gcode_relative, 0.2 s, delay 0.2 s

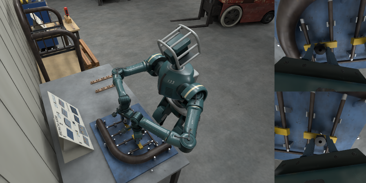R 447 11 73, 1 0 -100, 41 -91 1, 38. L 446 181 74, 0 0 -100, -36 -93 0, 39. Base. Camera 766 785 1100, -35 -66 -67, -87 49 -1

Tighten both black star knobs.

T1 G91 G1 X0.0 Y0.0 Z0.5 A-0.3 B0.1 C-21.1 S0.0
T2 G91 G1 X-0.1 Y0.0 Z0.0 A0.2 B-0.3 C-21.1 S0.0
